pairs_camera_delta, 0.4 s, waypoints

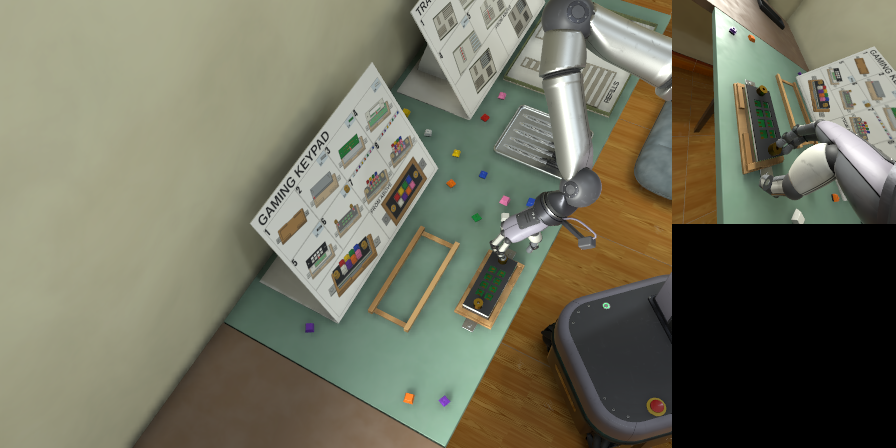R 351 53 1409, 11 52 85, -99 15 3, 40, tips 12 13 104, 20 66 105, 5 65 105, -8 34 55. Base. Camera 1312, -10 -52 -85

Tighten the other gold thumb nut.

position x=-7 y=-12 z=+17 rotation rx=-4.7 ry=-23.3 rz=-37.8 grip=+1 thumb thumb_x=+0 thumb_y=+0 thumb_z=+0 index index_x=+1 index_y=+0 index_z=-1 middle middle_x=+0 middle_y=+0 middle_z=+0 ring ring_x=+0 ring_y=+0 ring_z=+0 | base forward=+0 left=+0 turn_left=+0.0
